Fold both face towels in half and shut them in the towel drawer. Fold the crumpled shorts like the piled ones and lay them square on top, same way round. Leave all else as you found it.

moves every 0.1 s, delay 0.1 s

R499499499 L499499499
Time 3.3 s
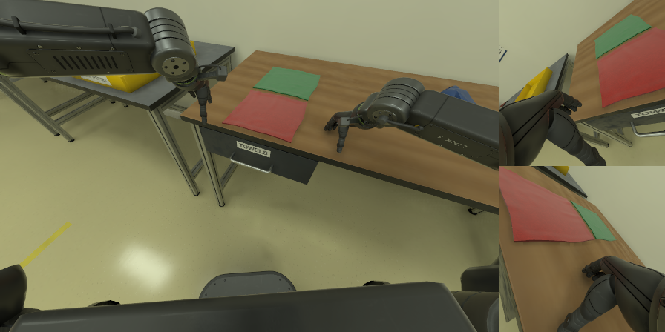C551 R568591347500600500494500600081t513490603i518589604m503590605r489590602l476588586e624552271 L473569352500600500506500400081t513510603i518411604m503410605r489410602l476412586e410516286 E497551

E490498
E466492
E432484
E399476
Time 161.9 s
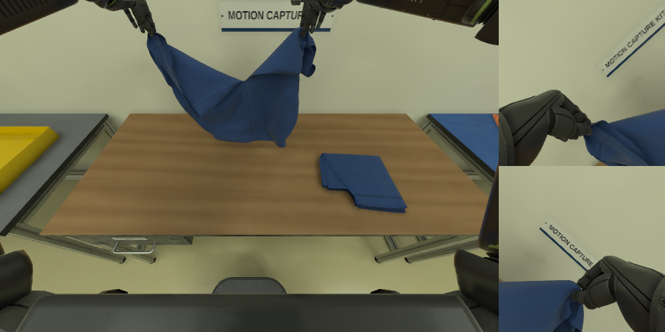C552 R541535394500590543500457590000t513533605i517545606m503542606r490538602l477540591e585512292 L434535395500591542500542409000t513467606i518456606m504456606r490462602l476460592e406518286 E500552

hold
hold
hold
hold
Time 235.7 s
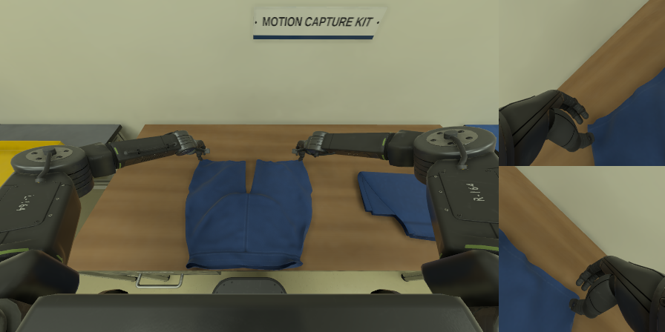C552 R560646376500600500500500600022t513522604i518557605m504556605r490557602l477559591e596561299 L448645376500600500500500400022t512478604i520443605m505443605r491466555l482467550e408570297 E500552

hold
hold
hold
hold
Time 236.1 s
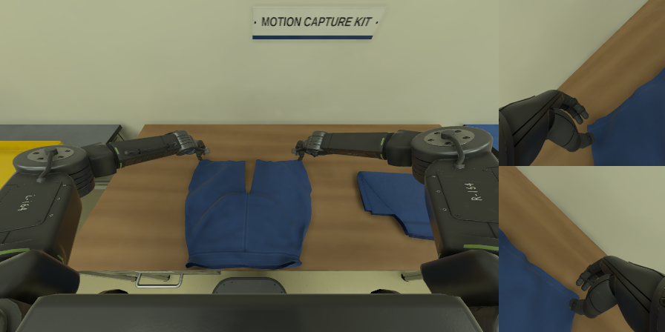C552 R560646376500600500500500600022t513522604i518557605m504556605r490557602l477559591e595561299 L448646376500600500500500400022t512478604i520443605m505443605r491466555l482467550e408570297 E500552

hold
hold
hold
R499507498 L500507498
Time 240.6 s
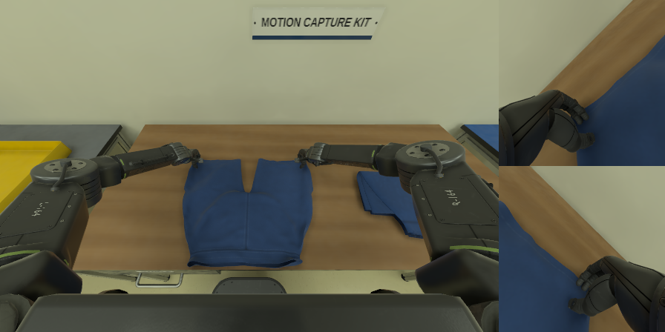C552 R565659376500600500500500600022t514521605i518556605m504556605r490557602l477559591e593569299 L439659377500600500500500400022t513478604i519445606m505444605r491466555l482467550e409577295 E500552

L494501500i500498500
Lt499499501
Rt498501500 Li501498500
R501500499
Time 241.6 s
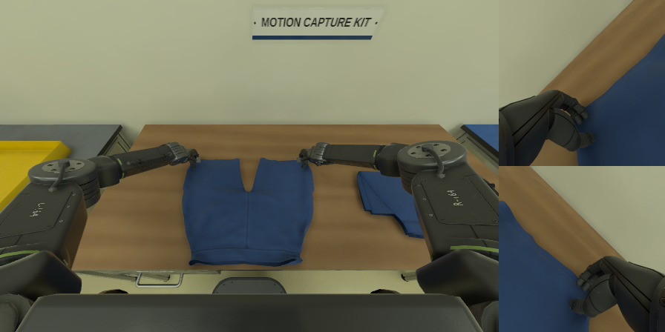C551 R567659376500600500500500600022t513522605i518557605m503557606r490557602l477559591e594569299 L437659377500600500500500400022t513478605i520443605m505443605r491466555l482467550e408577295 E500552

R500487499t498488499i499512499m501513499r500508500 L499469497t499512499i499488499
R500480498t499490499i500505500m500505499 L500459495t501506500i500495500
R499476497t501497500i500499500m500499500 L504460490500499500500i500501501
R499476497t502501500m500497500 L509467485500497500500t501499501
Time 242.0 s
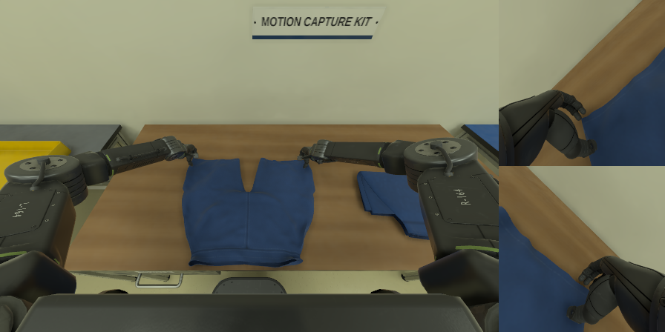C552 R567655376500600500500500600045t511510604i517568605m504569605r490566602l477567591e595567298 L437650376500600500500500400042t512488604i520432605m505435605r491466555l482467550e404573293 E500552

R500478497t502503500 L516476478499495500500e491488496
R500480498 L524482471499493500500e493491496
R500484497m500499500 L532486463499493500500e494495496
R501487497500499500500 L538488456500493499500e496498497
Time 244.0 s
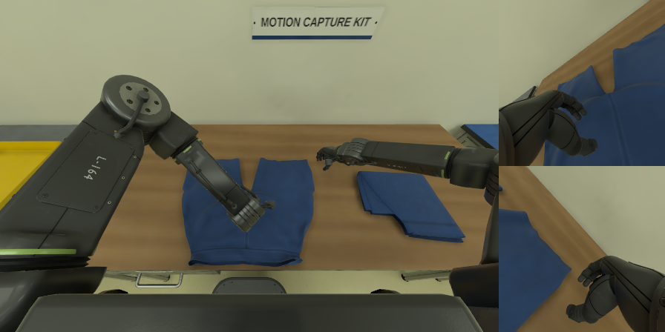C552 R581641361500600501484499599040t513513604i518566605m504565605r490566602l477567591e614557283 L494640310500600500544500410040t512487605i520435606m505435605r491466555l482467550e452545311 E500552

R508499490 L516504481e532500495
R504499494 Le517501497
R500499497
hold
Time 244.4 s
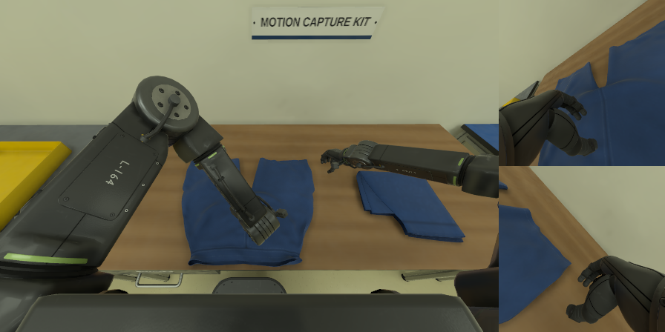C551 R584641358500600501483499599040t513513604i518566605m504565605r490566602l477567591e617558278 L500641305500600500548500412040t512487605i520435606m505435605r491466555l482467550e465545310 E500552

hold
hold
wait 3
L498499499
hold
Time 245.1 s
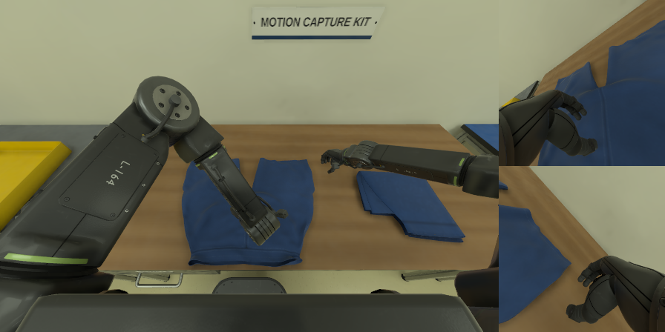C552 R584641358500600500483500599040t513513604i518566605m504565605r490566602l477567591e618558278 L500641305500600500548500412040t512487605i520435606m505435605r491466555l482467550e465545309 E500552

hold
hold
L499500499
B498496504
B496489512
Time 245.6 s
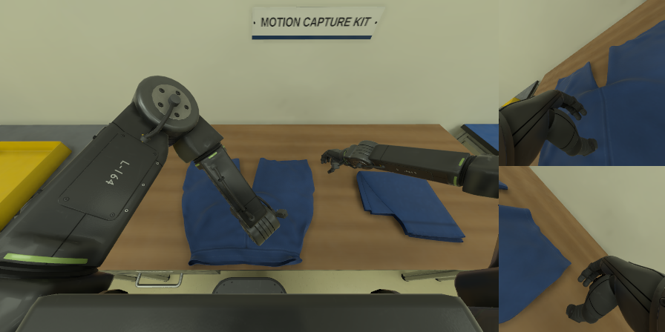C552 R584641358500600500483500599040t513513604i518566605m504565605r490566602l477567591e618558278 L500641305500600500548500412040t512487605i520435606m505435605r491466555l482467550e465545309 E500552

B492480521
B489471529
B486463537
B485457544
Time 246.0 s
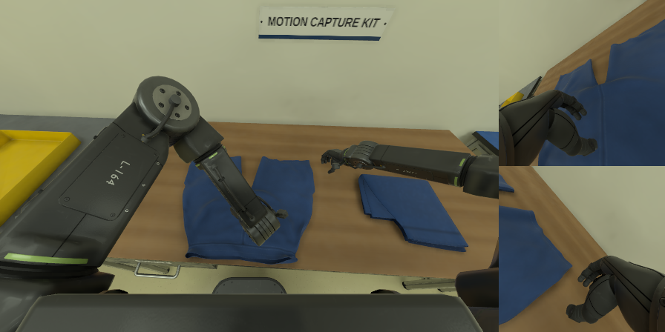C552 R585641358500600500483500599040t513513604i518566605m504565605r490566602l477567591e618558277 L500641304501600500548500412040t512487605i520435606m505435605r491466555l482467550e466545310 E500552

B483451550
L499500500 B481446556
B479441560
B479438563
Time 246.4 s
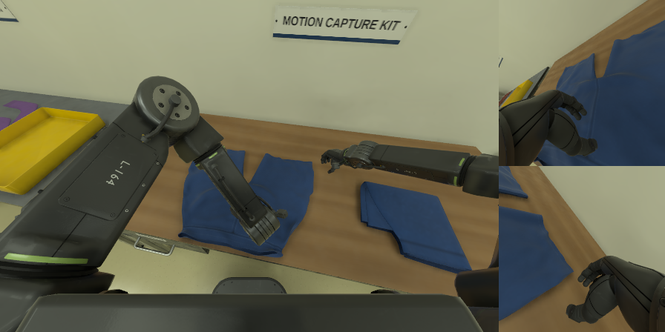C552 R585641358500600500483500599040t513513604i518566605m504565605r490566602l477567591e617558276 L500641305500600500548500412040t512487605i520435606m505435605r491466555l482467550e465545311 E500552

B478436565
B478436566
B478436565
B479438563
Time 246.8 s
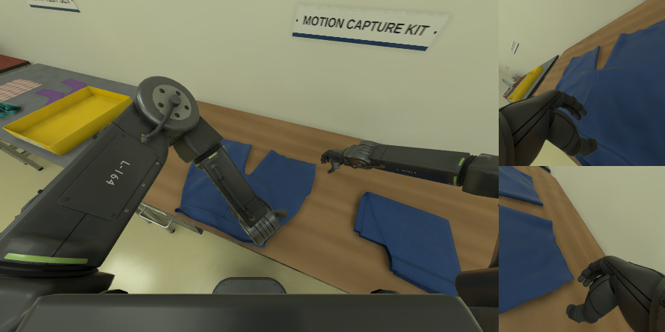C551 R584641358500600500483500599040t513513604i518566605m504565605r490566602l477567591e616558277 L500641305500600500548500412040t512487605i520435606m505435605r491466555l482467550e464545312 E500552

B480441560
B481445556
B482450551
B484456545
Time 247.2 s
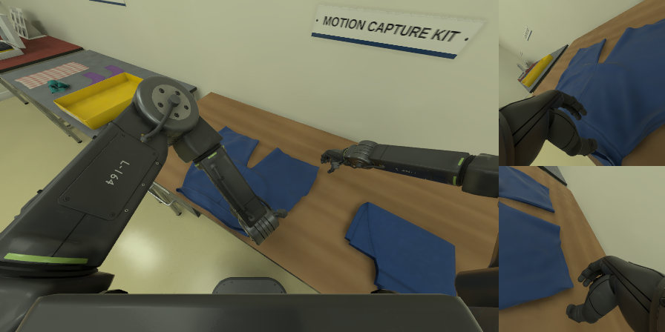C551 R584641358500600500483500599040t513513604i518566605m504565605r490566602l477567591e616558277 L499641305500600500548500412040t512487605i520435606m505435605r491466555l482467550e464545312 E500552

B487463538
B489471530
B492479522
B495487513
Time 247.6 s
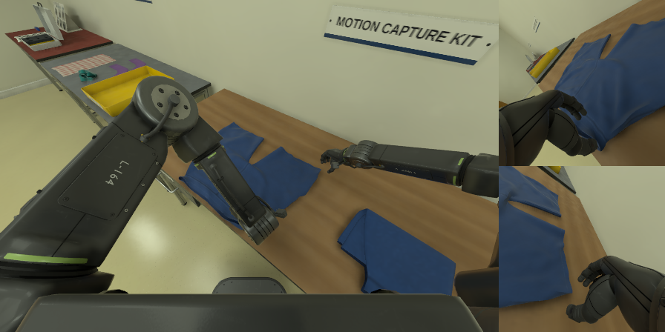C551 R584641358500600500483500599040t513513604i518566605m504565605r490566602l477567591e616558278 L499641305500600500548500412040t512487605i520435606m505435605r491466555l482467550e464545310 E500552

hold
hold
hold
hold
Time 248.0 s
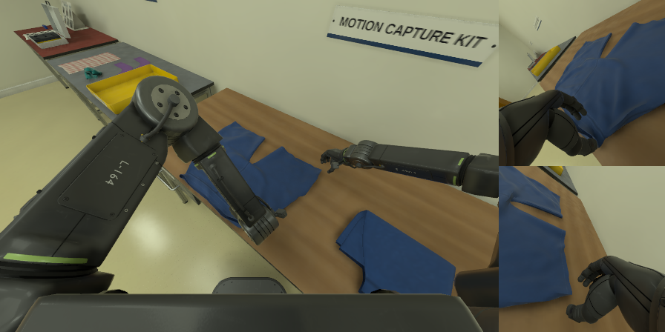C552 R584641358500600500483500599040t513513604i518566605m504565605r490566602l477567591e617558278 L499641305500600500548500412040t512487605i520435606m505435605r491466555l482467550e465545309 E500552

hold
R499505499 L501505499500501500500
R496513499 L501513499500503500500
R493522500 L500522500500504500500e502522501
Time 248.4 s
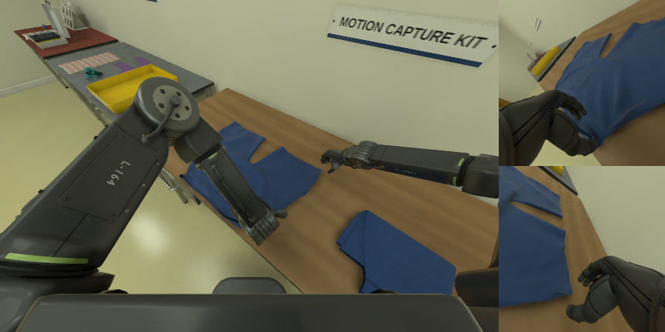C551 R584642358500600500483500599040t513513604i518566605m504565605r490566602l477567591e617558278 L500642305500600500547500412040t512487605i520435606m505435605r491466555l482467550e465545310 E500552

R491528500500499500500 L501529500500506500500e500529502
R491530500e491512508 L502531499500506500500e498532501
R492529500e488518511 L502529499500506500500e499531501
R494524500e490517509 L501524499501505500500e498527499
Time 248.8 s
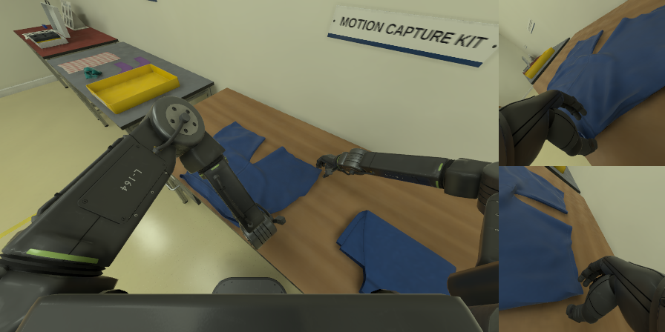C552 R582651358500600500482500598040t513513604i518566605m504565605r490566602l477567591e615562281 L500651305500600500542500409040t512487605i520435606m505435605r491466555l482467550e466553310 E500552

R494518500 L501518499
R497511499 L500511499
L499505499500501499500
R499501499
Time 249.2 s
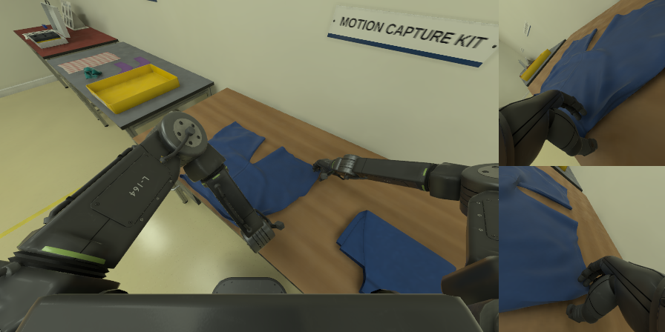C552 R581657358500600500482500598040t513513604i518566605m504565605r490566602l477567591e612567283 L501657305499600500539500408040t512487605i520435606m505435605r491466555l482467550e466560309 E500552

hold
L499499499500500500500
hold
hold
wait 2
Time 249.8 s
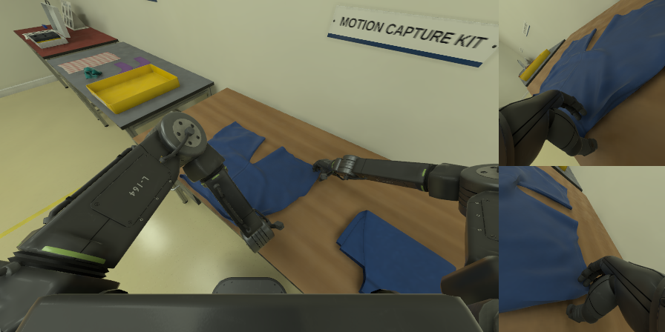C552 R581658359500600500482500598040t513513604i518566605m504565605r490566602l477567591e612567283 L501657305500600500538500408040t512487605i520435606m505435605r491466555l482467550e465561310 E500552

hold
L499500499
R499500499 L499501499
R499501499 L499502499
R498502499 L499502499
R498502499 L499502499
R499502499 L499502499
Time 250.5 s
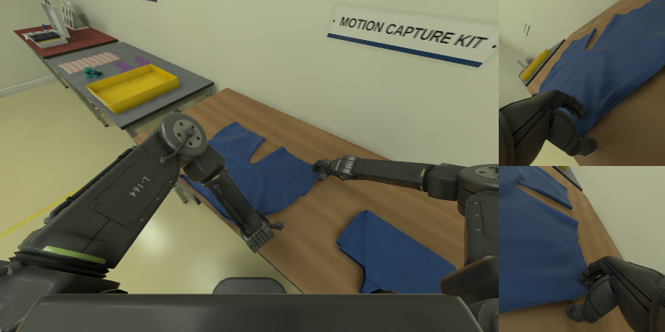C552 R580658359500600500482500598040t513513604i518566605m504565605r490566602l477567591e612568283 L501658305500600500538500408040t512487605i520435606m505435605r491466555l482467550e465561310 E500552

R499502499 L500502499
R499502499 L500502499
R499502499 L499502499
L499502499
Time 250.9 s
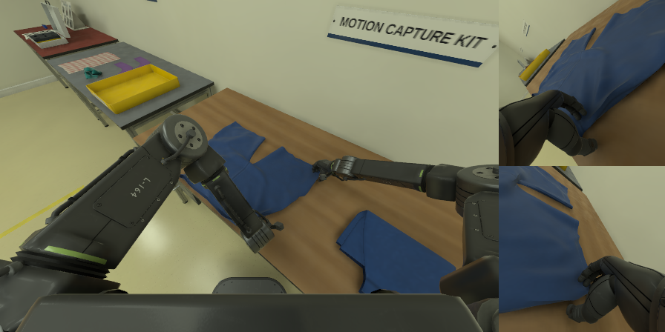C551 R580659359500600500482499598040t513513604i517565605m504565605r490566602l477567591e612568284 L501659305500600500538500408040t512487605i520435606m505435605r491466555l482467550e465562310 E500552

L499502500
hold
Rr500500501
Rt500500501 Lm500500501
Rm499501501
hold
Li501499500
hold
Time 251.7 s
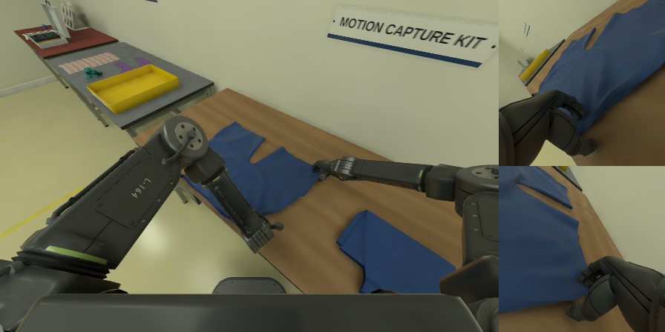C551 R580659359500600501482499598040t513513605i517565605m503565606r490566602l477567591e612569284 L501659305500600500538500408040t512487605i520435605m505435605r491466555l482467550e466562310 E500552

Ri501501501
Rt500504500i501498501m500497500r500497500l500496500 Lt500497500i500503500m500503500
Rt500506500i500495500m500494500r500494500l500494500 Lt500495500i500505500m500505500
Ri500494500l500494500 Lt500495500i500505500
Rt500505500i500493500m500494500r500494500l500494500 Lt500495500i500506500m500505500
Rt500505500i500494500m500494500r500494500l500495500 Lt500495500i500506500m500505500
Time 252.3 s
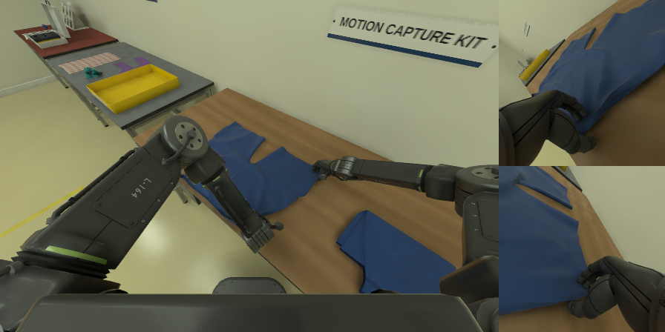C551 R580659359500600501482499598030t513518605i518562606m503560606r490561602l477561591e612569284 L501659305500600500538500408032t512483605i520438605m505439605r491466555l482467550e466562310 E500552

Rt500505500i500493500m500494500r500494500l500494500 Lt500495500i500506500m500505500
Rt500506499i500492499m500494499r500494500l500495500 Lt500495500i500506500m500505500
Rt500506499m500494499r500494500l501495500 Lt500495500i500507500m500505500
Ri500493500m500494500r500494500l501495500 Lt500495500i499507500m500505500
